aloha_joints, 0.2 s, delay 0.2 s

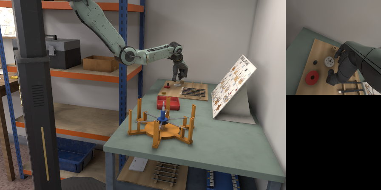R joints -2 35 65 15 -68 -24, 780 97 49, -3 1 -100, 90 43 -3, 32, tips 21 21 132, 21 92 134, 8 52 90, -13 49 80. Torso joints 699. Base. Camera -207 -1142 470, 47 82 -32, 87 -49 3
[-0.041, 0.607, 1.134, 0.266, -1.179, -0.423, 0.28, 0.021, 0.021, 0.132, 0.021, 0.092, 0.134, 0.008, 0.052, 0.090, -0.013, 0.049, 0.080, 0.699, 0.000, 0.000, 0.000]

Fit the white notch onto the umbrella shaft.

[-0.061, 0.644, 1.031, 0.294, -1.096, -0.501, 0.28, 0.021, 0.021, 0.132, 0.021, 0.092, 0.134, 0.008, 0.052, 0.090, -0.013, 0.049, 0.080, 0.699, 0.000, 0.000, 0.000]
